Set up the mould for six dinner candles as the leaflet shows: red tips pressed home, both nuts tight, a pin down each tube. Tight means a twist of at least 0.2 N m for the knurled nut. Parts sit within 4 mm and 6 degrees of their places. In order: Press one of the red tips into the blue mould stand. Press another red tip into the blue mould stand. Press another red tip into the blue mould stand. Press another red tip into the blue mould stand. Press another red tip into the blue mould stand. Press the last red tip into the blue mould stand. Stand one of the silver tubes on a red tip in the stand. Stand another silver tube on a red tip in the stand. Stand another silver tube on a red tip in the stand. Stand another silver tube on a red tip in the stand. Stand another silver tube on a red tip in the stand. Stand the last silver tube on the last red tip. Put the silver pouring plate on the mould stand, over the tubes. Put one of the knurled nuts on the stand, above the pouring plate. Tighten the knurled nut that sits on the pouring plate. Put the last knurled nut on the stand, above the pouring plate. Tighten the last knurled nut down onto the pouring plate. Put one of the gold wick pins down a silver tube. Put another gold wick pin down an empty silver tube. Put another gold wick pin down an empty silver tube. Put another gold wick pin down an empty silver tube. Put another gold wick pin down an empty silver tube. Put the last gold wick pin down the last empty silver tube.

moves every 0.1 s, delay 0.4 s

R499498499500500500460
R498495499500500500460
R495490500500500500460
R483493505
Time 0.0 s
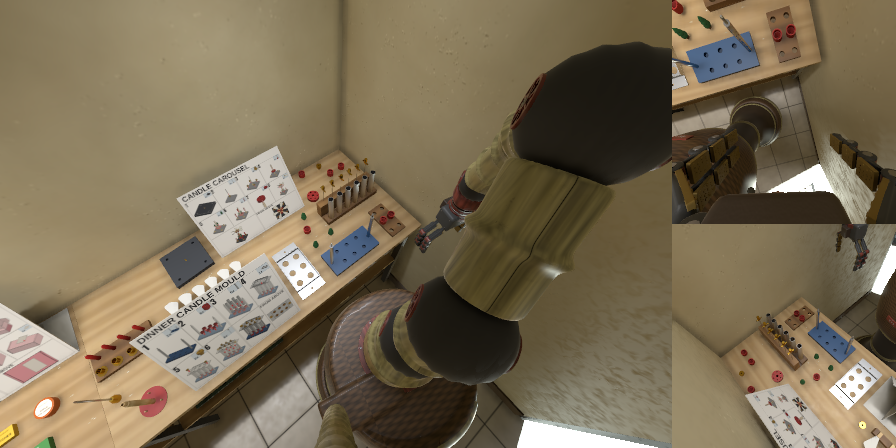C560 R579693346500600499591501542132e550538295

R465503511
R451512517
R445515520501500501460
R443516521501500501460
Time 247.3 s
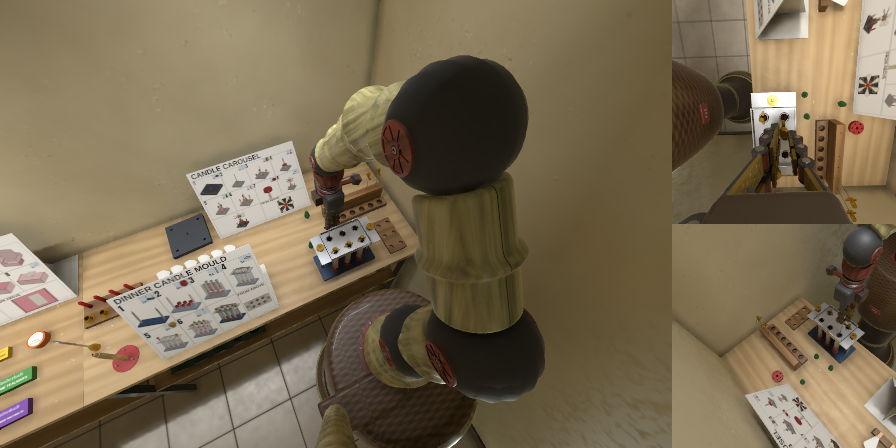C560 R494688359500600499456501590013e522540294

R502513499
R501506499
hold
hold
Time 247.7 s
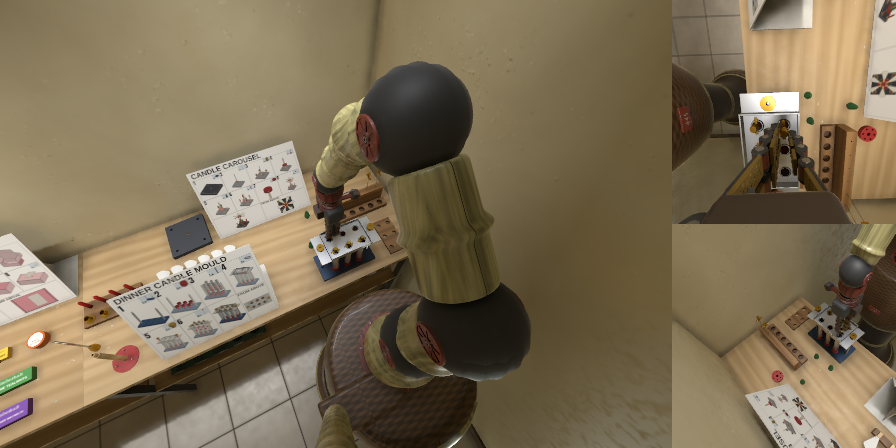C560 R494704359500600499457501590013e517548306

hold
R502499500
hold
R502502500
R501504500
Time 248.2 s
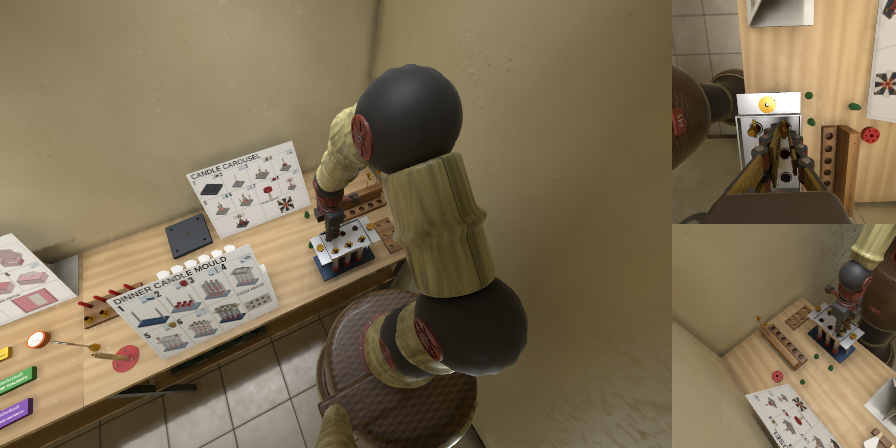C560 R494706359500600500456500590013e516549307

hold
R501500499
hold
hold
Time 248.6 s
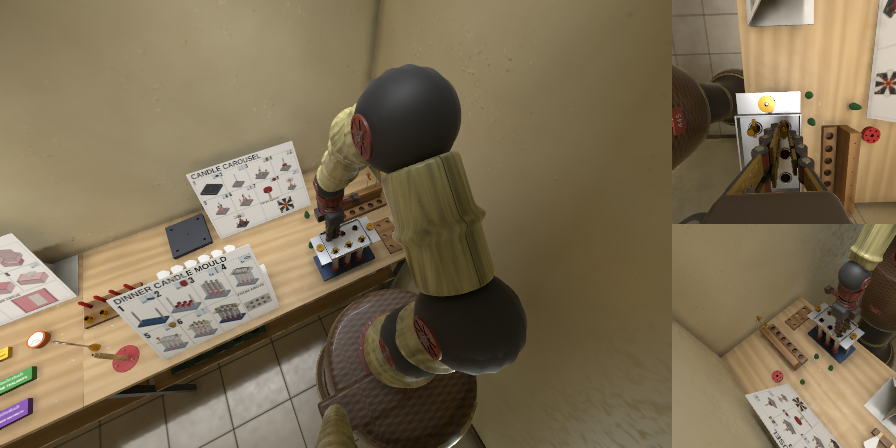C560 R494708359500600500457500590013e516550308

R501500500
R501502500500500500514
R502502500500500500508
R502500499
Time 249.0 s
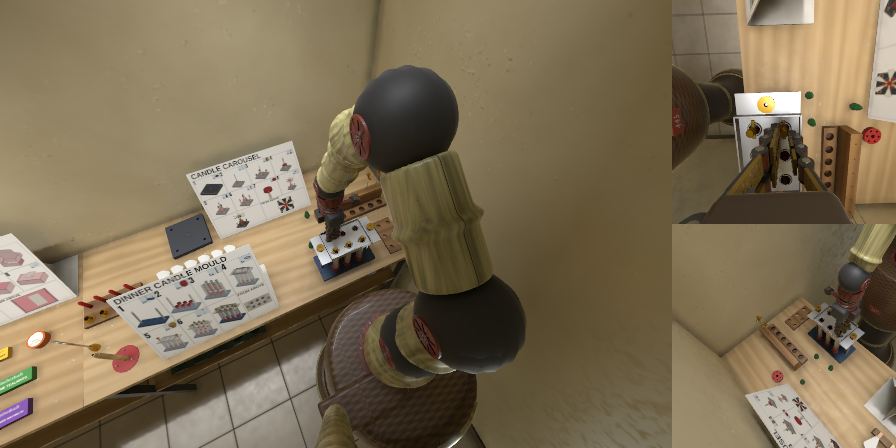C560 R494708359500600500457500590013e516550308

hold
hold
hold
R501497500
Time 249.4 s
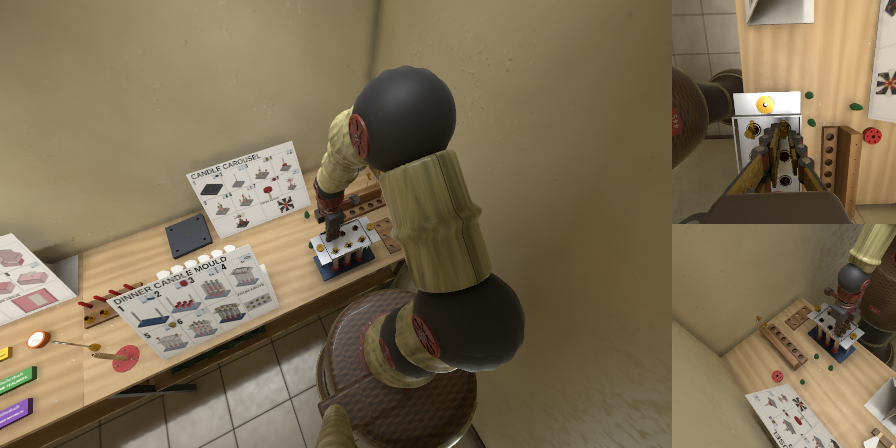C560 R494709360500600500457500590013e516550309

R501490499e502499494
R502483501500501500505e505495491
R507478511500507500500e507494495
R514478525500515500500e508496505
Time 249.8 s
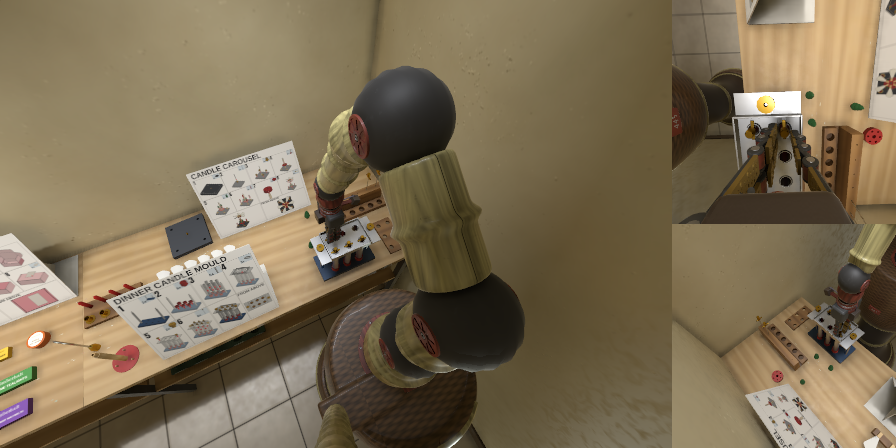C560 R494709359500600500457500590021e516550309

R522487541500524500500e508503520
R528495553500531500500e508510531
R530498558500535500500e509514536
R531498557500536500500e509516536
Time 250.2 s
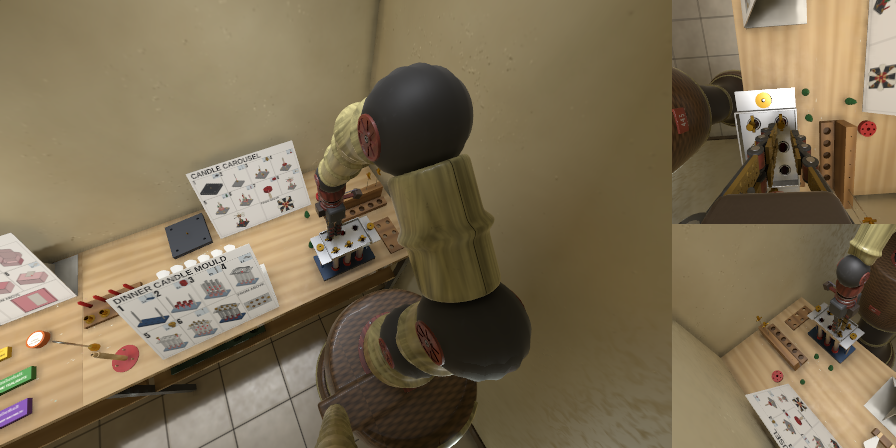C560 R495702363500600500463500593021e518548306

R531497556500536499500e510517536
R531497555501536499500e510519536
R530497556501535499500e511521536
R530497557501535499500e511523537
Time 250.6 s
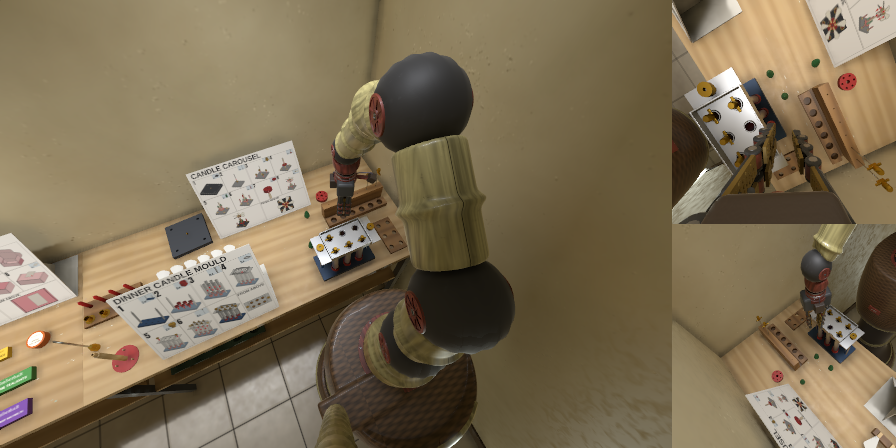C560 R508700387499600499514501599026e523552319

R530498557501536500500e512526537
R529499555501535500500e512527536
R525504546501529499500e510529532
R518508535502523499500
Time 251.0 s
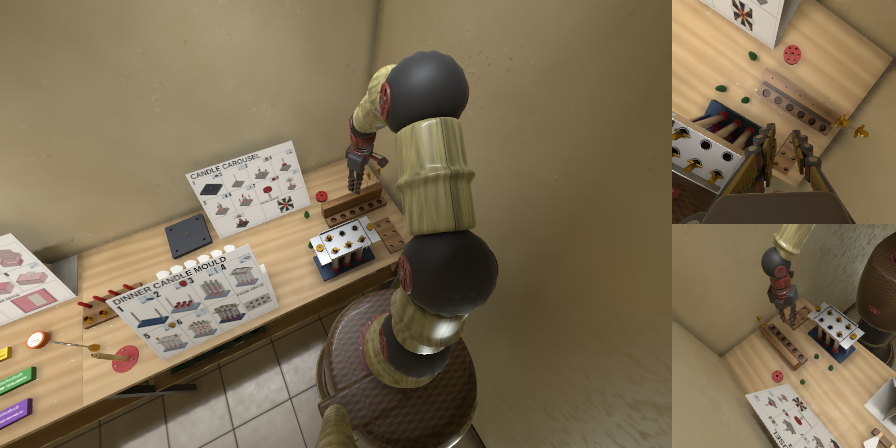C560 R521699411500600499561501579026e528560333

R509513518502513499500
R502513505
R499509498
R499502498501500500500
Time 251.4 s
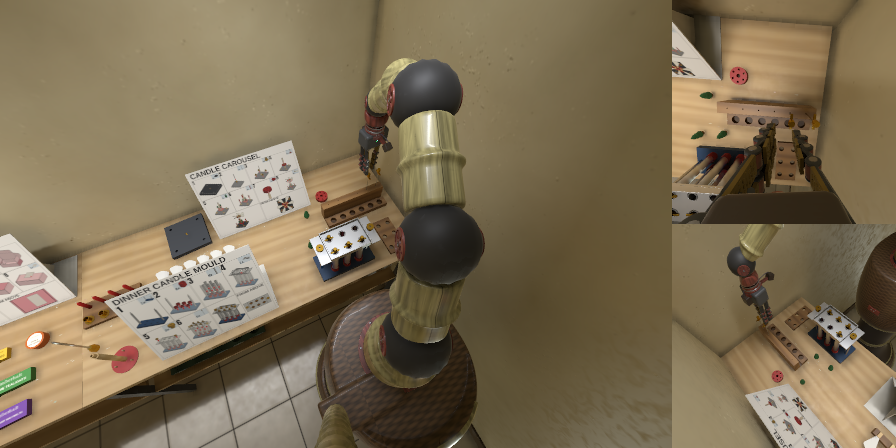C560 R531701430499600499589501546026e533570345

hold
hold
hold
hold
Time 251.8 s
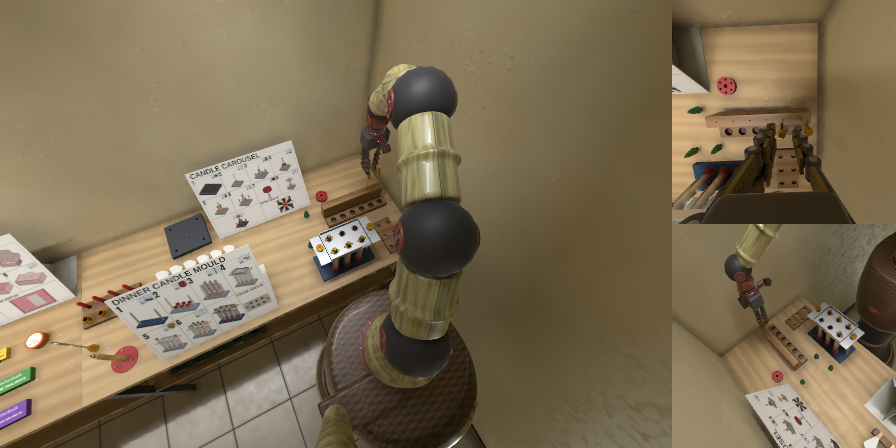C560 R532705432500600500591500542026e533573347

R498498498
R497498497
hold
hold
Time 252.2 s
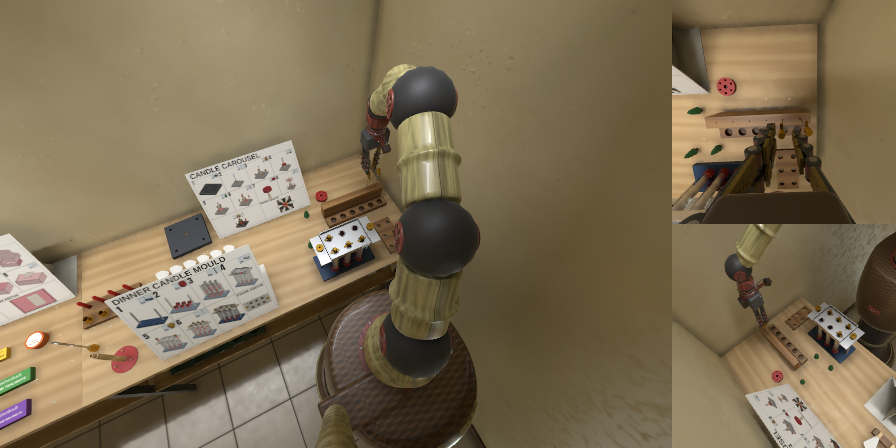C560 R532705433500600500591500542026e533573348

hold
R499504498
R498510497500500500496
R498513496
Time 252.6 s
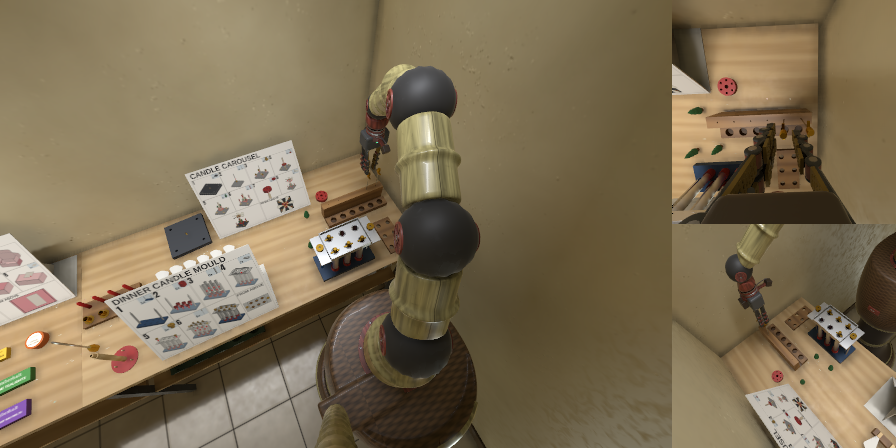C560 R532705432500600500591500542026e533573347

R499511498500500500482
R500506498
R500502499
hold
hold
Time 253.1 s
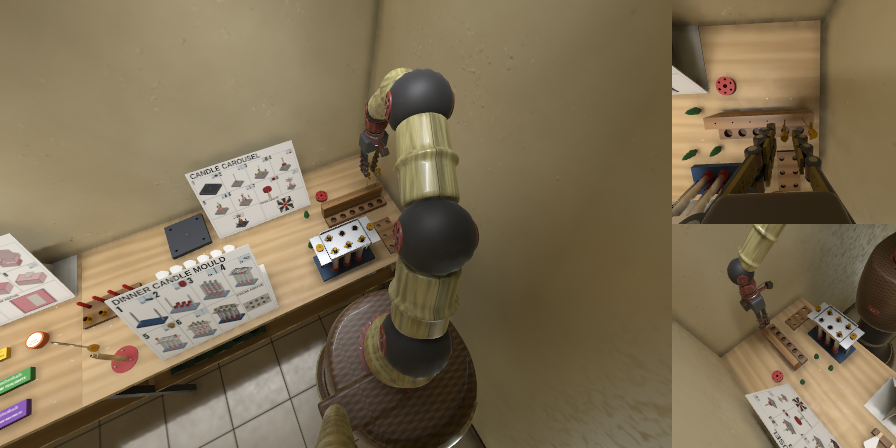C560 R531709432500600500591500542026e533575349

hold
hold
hold
R499490498
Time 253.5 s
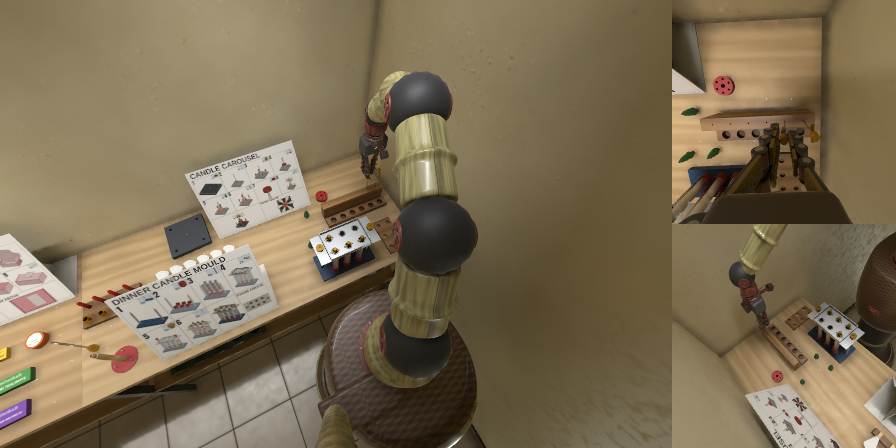C560 R531711432500600500591500542013e533576349

R500481498
R500467498
R500459498
R499453499
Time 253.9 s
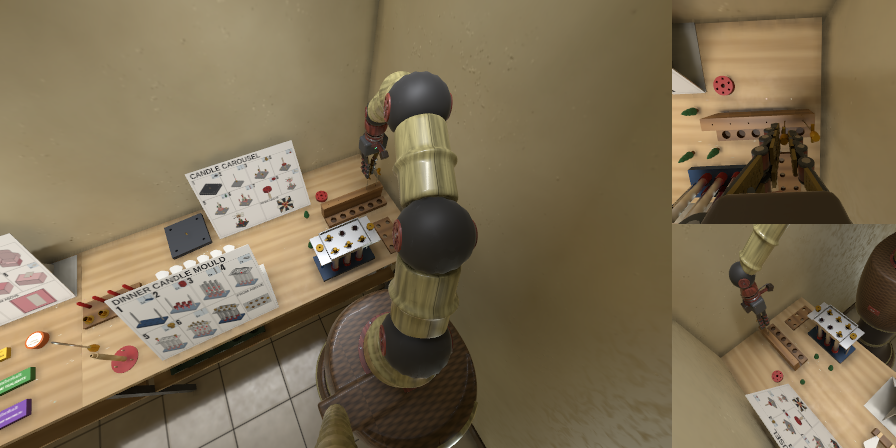C560 R531711432500600500591500542013e533575349

R499454498
R497454493500497500500
R494456485500491500500
R487460469499480500500
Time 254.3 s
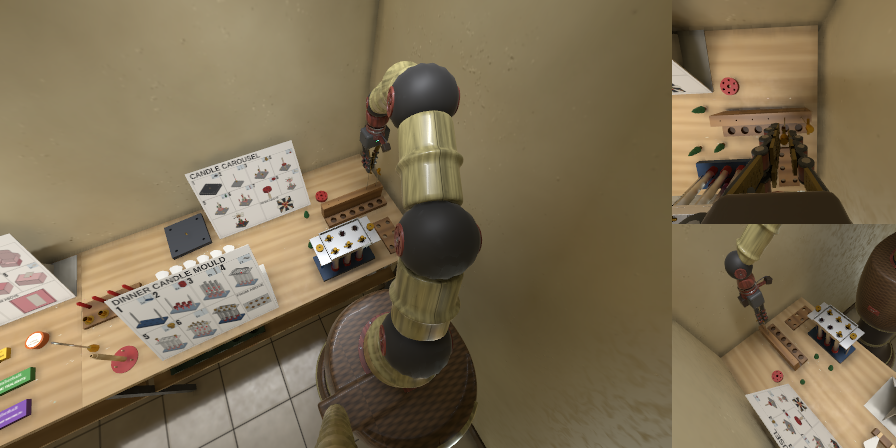C560 R531698432500600500591500542013e533567343

R481465454499469499500
R478468446500464499500
R477470444499463500500
R477473444499463500500
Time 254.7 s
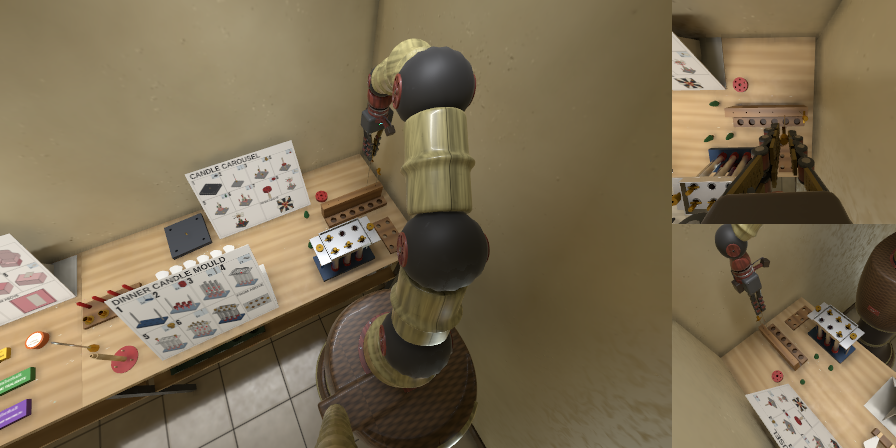C560 R530679428500600501587500550013e532556333

R477476444499462500500
R477480442498463500500
R476484441498464500500
R476488440499464500500
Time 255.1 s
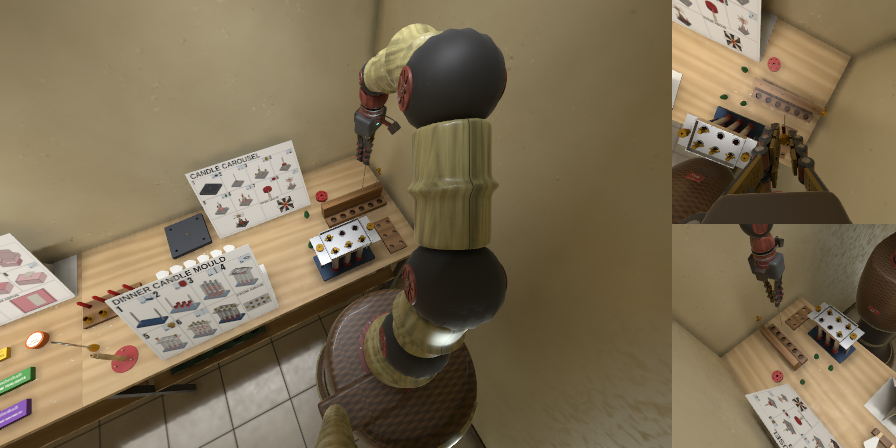C560 R521667407500600501550499586013e529543312

R476491441499464500500
R480499448499469500500
R484507460498476500500
R492514478498486500500
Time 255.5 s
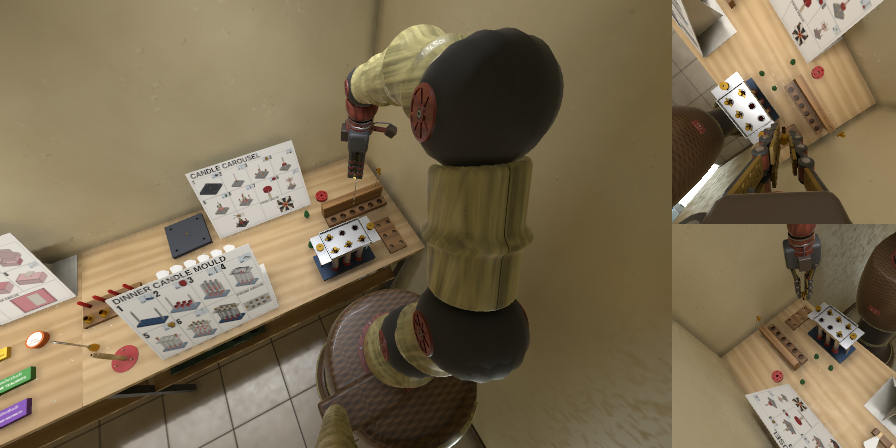C560 R511659383500600501499499600013e528536291

R498516494
R501511500499499501500
hold
hold
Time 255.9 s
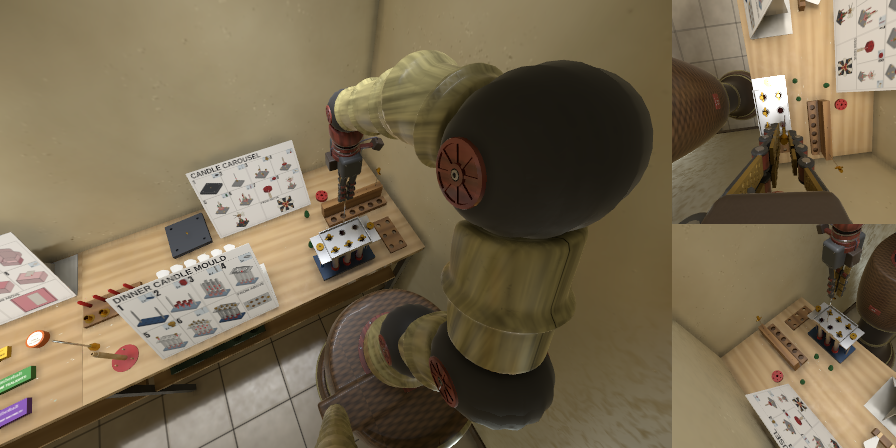C560 R502660364501600501460500592013e529534282

hold
hold
R501499500
R502500501
